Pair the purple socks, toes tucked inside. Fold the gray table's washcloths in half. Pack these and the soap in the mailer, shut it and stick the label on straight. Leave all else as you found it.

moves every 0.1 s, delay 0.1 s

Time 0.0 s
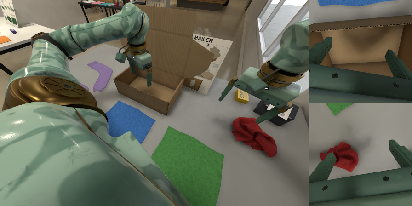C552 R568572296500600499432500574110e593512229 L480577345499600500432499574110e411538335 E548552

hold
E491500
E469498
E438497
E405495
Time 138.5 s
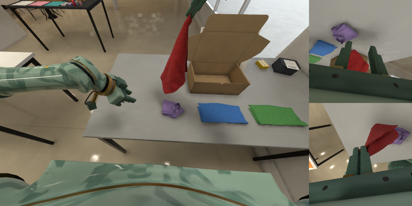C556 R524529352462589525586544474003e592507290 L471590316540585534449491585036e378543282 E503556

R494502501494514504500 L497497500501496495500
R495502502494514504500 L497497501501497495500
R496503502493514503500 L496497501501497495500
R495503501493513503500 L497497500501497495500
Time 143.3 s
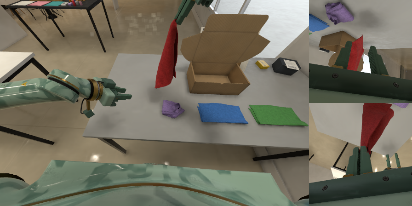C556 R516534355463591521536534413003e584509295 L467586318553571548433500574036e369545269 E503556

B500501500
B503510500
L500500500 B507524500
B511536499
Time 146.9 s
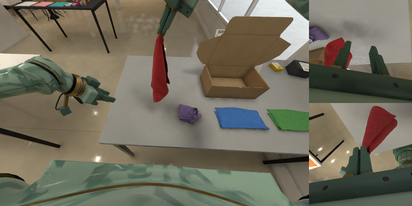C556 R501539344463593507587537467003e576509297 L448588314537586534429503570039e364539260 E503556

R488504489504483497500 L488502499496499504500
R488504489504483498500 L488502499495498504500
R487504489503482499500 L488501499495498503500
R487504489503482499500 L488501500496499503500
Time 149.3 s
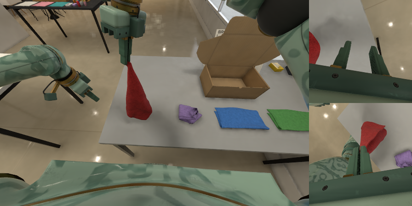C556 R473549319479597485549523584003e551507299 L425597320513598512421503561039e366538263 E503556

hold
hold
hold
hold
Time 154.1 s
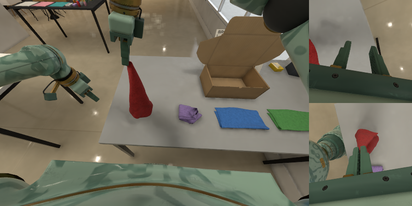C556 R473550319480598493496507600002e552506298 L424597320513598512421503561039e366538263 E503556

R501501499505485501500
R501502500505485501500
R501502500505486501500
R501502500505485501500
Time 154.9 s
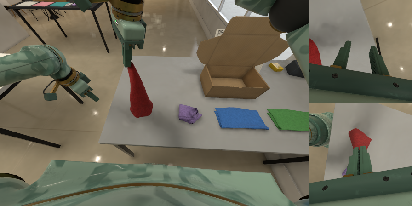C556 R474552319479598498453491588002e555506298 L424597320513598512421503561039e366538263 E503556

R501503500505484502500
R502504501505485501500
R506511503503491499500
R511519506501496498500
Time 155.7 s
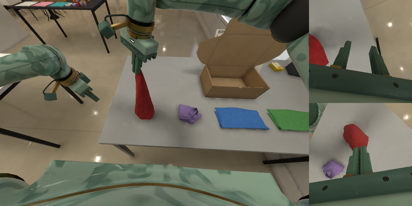C556 R481563323480598500431485570002e561512300 L424596320513598512421503561039e366538263 E503556

hold
hold
R509509505499499499500
R518518510498499499500
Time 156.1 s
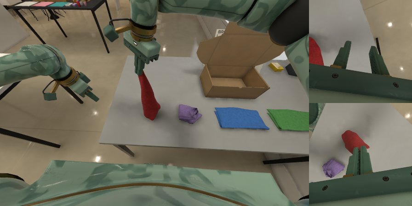C556 R482564324480598500431486571002e561512300 L424596320513598512421503561039e366538263 E503556

R522520513497499499500
R523518513497500498500
R523518512497500498500
R522518513498499498500
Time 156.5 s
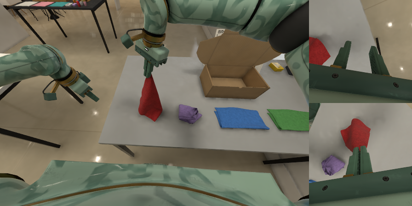C556 R490572329482598496430490571002e566517301 L424596320513598512421503561039e366538263 E503556

R523519513498499498500
R522518512498500498500
R521519511498500499500
R520519511
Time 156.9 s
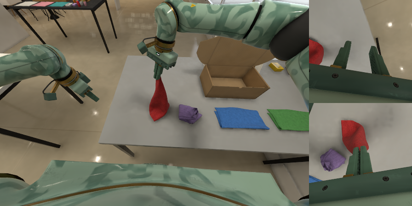C556 R500581335485599492429495570002e570521301 L424596320513598512421503561039e366538263 E503556

R519520511
R519520511
R519520511
R519520510
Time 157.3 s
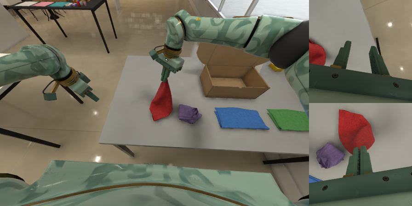C556 R509590340485598491429496571002e575526301 L424596320513598512421503561039e366538263 E503556

R518519510
R517519510
R518519510
R518519509
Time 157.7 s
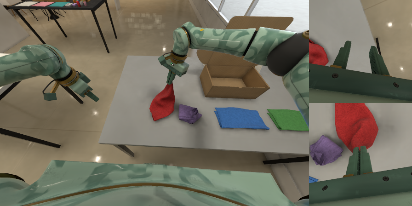C556 R517599345485598491429495570002e577531301 L424596320513598512421503561039e366538263 E503556

R517517509
R516517509
R516517509
R516517509
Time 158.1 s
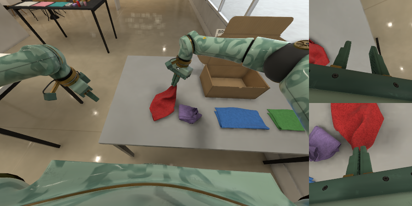C556 R524607349485598491429495570002e579536300 L424596320513598512421503561039e366538263 E503556

R516516509
R515515508
R514514508
R514514508
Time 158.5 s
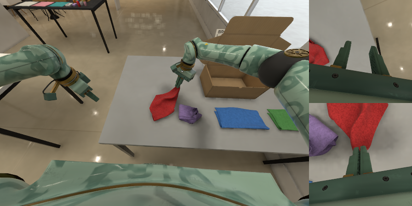C556 R531614353484598491429495570002e579540300 L424596320513598512421503561039e366538263 E503556

R514514507500500499500
R512513506
R507508503
R503501501
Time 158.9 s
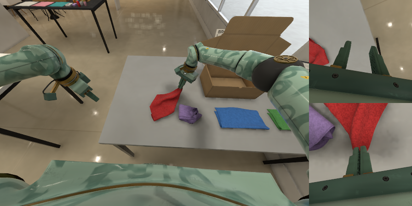C556 R537621356485598491429496571002e577544300 L424596320513598512421503561039e366538263 E503556

R501499500
hold
hold
L510502501499504499500
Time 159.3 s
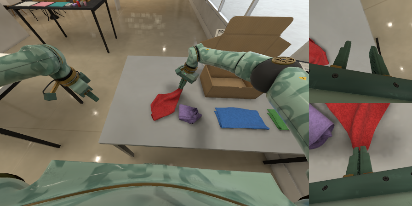C556 R538621357485599491429496571002e577545300 L424596320513598512421503561039e366538263 E503556

L520505502499509497500
L527507502499512497500e510503518
L531508502499514497500
L534511502499515496500
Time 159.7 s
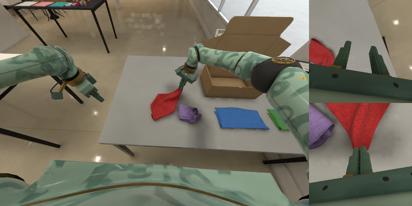C556 R538622357485599491429496571002e577545300 L432599321517598509429506570039e369540269 E503556

L536513502499516495500
L536514502499517496500
L537515503499518496500
L537517503501517496500
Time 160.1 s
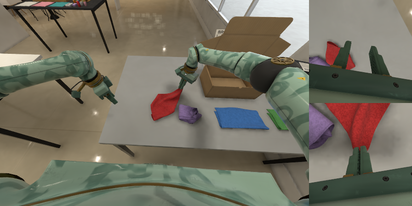C556 R538622357485599491429496571002e577545300 L447605322524597501449511585039e376545279 E503556

L535519503504516497500
L533520502506515497500
L532520502505515498500
L529520502505514498500
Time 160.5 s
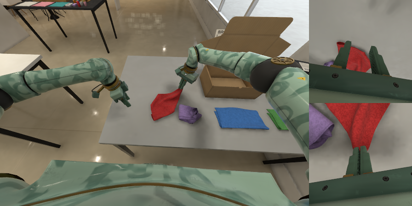C556 R538622357485599491429496571002e577545300 L463613324528596498473510596039e386553288 E503556

L526519502505512498500
L521517501504510498500
L517514501503508498500
L510508500502505499500
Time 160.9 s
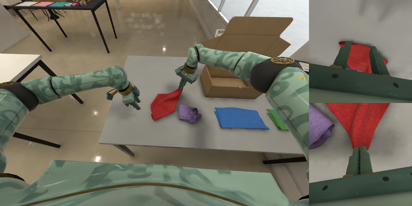C556 R538622357485599491429496571002e577545300 L475622325530595498493504600039e395560292 E503556

hold
hold
hold
hold
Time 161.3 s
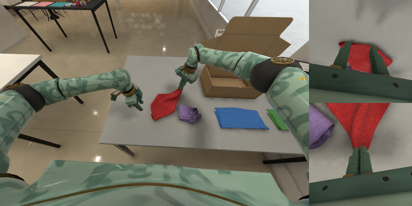C556 R538622357485599491429496571002e577545300 L477624325531595498497503600039e397561292 E503556

R499497499500499500500 L499498501
R497493498 L497496502499501499500
R496490497501498500500 L496495503499502498500
R496488496501497501500 L495495505499502498500
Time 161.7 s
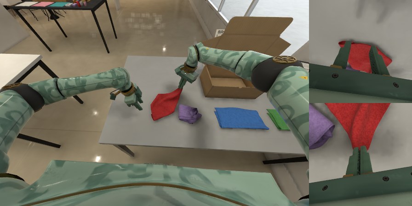C556 R537620357485599491429495570002e577544300 L477623325532595497498504600039e397561292 E503556

R495486495501497501500 L494494506499503499500
R494485495501497501500 L494492506499503498497
R494482495501496501500 L493492506498503498500
R493480493501495501500 L492492507498504498500
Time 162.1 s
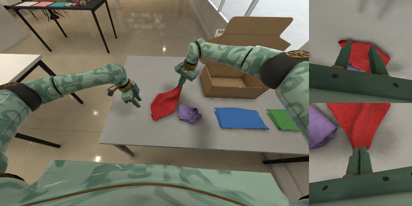C556 R535614355484598493426493566002e580541300 L474621328535594494502506600036e396560292 E503556

R492479493501495501500 L493491508498505497500
R492478493501496502500 L493490509498505497500
R491476493501495502500 L493490509497504497500
R491476492501494501500 L493491509497505497496
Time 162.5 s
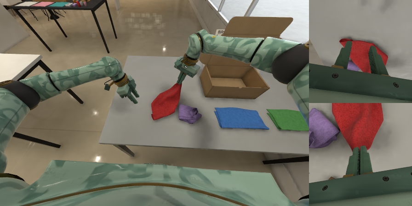C556 R531604352482598494422490561002e583535299 L471617332538592488510509599036e395558292 E503556

R491474492502494501500 L494491509498505497500
R491474492502495502500 L495491510498505497500
R491474492501495502500 L497492510498505497500
R491473492502494502500 L498492510498505497500
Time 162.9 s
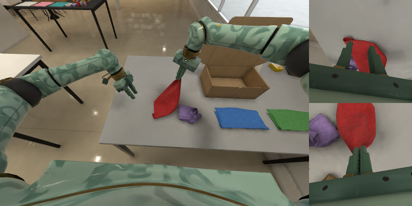C556 R527593349481598495417486554002e586529298 L468613336541589481518512598032e396557294 E503556

R491472492502493501500 L499492510499505496500
R492472492502492501500 L500493510500505495497
R491473492503492501500 L500493511501504494500
R492474492503493501500 L500493511501504494500
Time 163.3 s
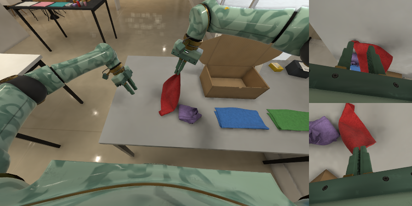C556 R523581346479598496412483544002e586523297 L468610341546586477527512596029e400556296 E503556

R493474492503493501500 L500494510501504495500
R493474493503493501500 L501494509501504496500
R493475493502493501500 L501495509500504496500
R493477493502494501500 L500495509500503495500
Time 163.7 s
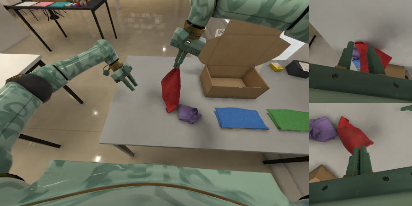C556 R520570342478598499408480534002e587516296 L468607346550582474534509594029e403557298 E503556

R493478493502494501500 L501495509501503495500
R494479494502495501500 L501496508501503496500
R495481495502495501500 L501496507501503497500
R496483495502495501500 L501497506501502497500
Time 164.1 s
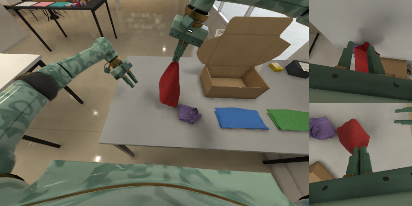C556 R517560340477597500406478526002e586511294 L468605350555579472539506592029e407557300 E503556

R496485495502496500500 L501498505500502498500
R497487496502497500500 L500498504500502498500
R497490497501497501500 L500498504
R498493497 L501499503501501499500
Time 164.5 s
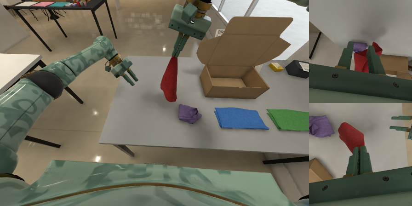C556 R516554338476597501405476520003e586508293 L468604352557577471542504591029e411556301 E503556

R499496498500499500500
R500498499
hold
hold
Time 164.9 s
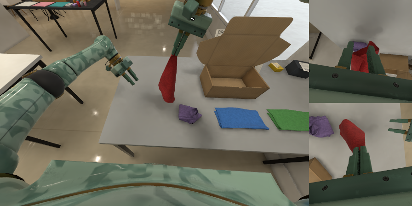C556 R515553338476597501405476519003e586507293 L469604353557577471542503591029e412556301 E503556

hold
hold
hold
hold
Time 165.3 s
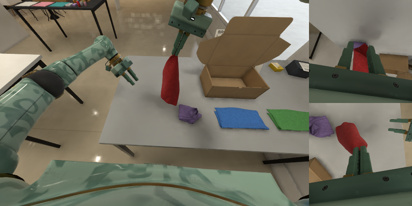C556 R515553338476597501405476519003e586507293 L469604353557577471542503591029e412556301 E503556

hold
hold
hold
hold
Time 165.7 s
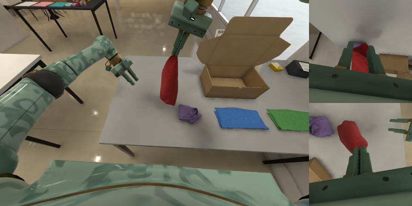C556 R515553338476597501405476519003e586507293 L469604353557577471542503591029e412556301 E503556

hold
hold
hold
hold
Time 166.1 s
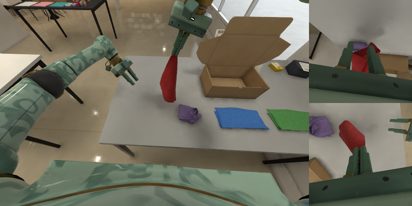C556 R515553338476597501405476519003e586507293 L469604353557577471542503591029e412556301 E503556

hold
hold
hold
hold
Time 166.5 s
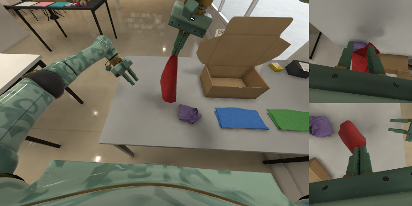C556 R515553338476597501405476519003e586507293 L469604353557577471542503591029e412556301 E503556

hold
hold
hold
hold
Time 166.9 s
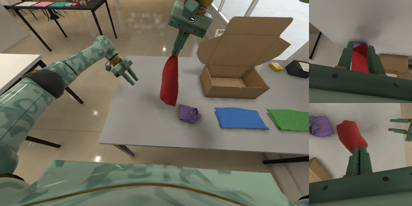C556 R515553338476597501405476519003e586507293 L469604353557577471542503591029e412556301 E503556

hold
hold
hold
hold
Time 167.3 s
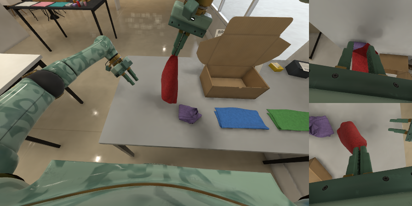C556 R515553338476597501405476519003e586507293 L469604353557577471542503591029e412556301 E503556

hold
hold
hold
hold
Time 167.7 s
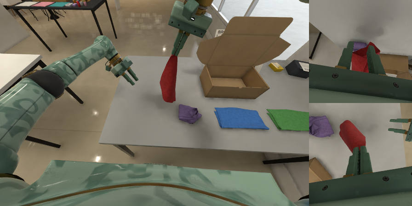C556 R515553338476597501405476519003e586507293 L469604353557577471542503591029e412556301 E503556

hold
hold
hold
hold
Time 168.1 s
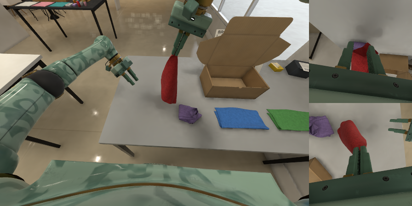C556 R515553338476597501405476519003e586507293 L469604353557577471542503591029e412556301 E503556

hold
hold
hold
hold
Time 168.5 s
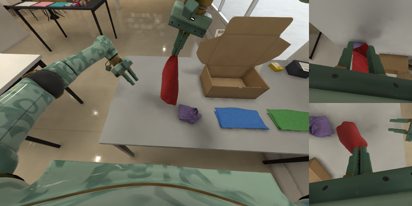C556 R515553338476597501405476519003e586507293 L469604353557577471542503591029e412556301 E503556

hold
hold
hold
hold
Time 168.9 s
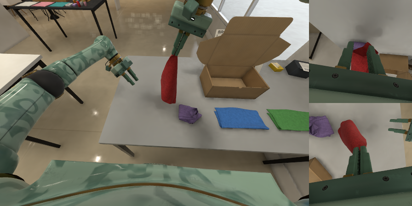C556 R515553338476597501405476519003e586507293 L469604353557577471542503591029e412556301 E503556

hold
hold
hold
R500500499501499499500
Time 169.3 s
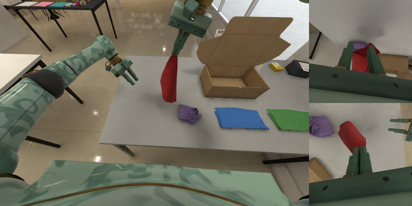C556 R515553338476597501405476519003e586507293 L469604353557577471542503591029e412556301 E503556

R500500499500499497500
R499500499499500494500
R498500499499500491500
R498500498499500489500
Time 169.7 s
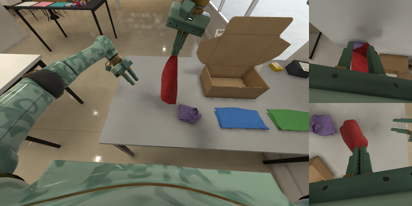C556 R515553338482598500403483519003e583505294 L469604353557577471542503591029e412556301 E503556

R498501497499500488500
R498501497499500486500
R498500497498500485500
R497500497498500485500
